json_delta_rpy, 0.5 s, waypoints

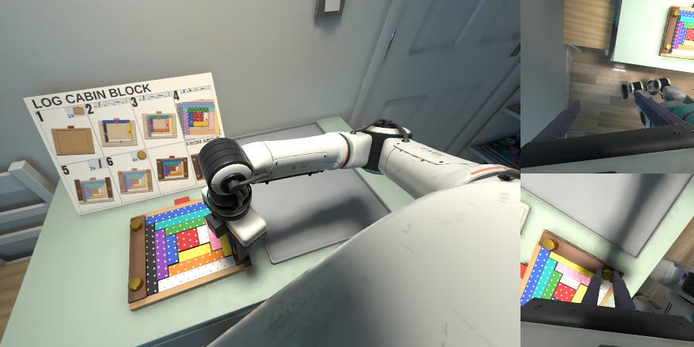R 338 -125 45, 0 0 -100, -99 -11 0, 24. L 260 402 307, 0 0 -100, 0 -100 0, 128. Base. Head -34 48. Camera 135 -44 524, 55 -38 -74, -56 -83 0

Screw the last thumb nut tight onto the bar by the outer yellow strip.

{"right": {"position": {"x": -0.1, "y": 0.0, "z": 0.0}, "rotation": {"roll": 0.0, "pitch": 0.0, "yaw": 10.5}, "grip": 0.27}, "left": {"position": {"x": 0.2, "y": -0.1, "z": -0.1}}, "base": {"forward": -0.1, "left": 0.1, "turn_left": 0.0}, "head": {"pan": 0.1, "tilt": 0.0}}
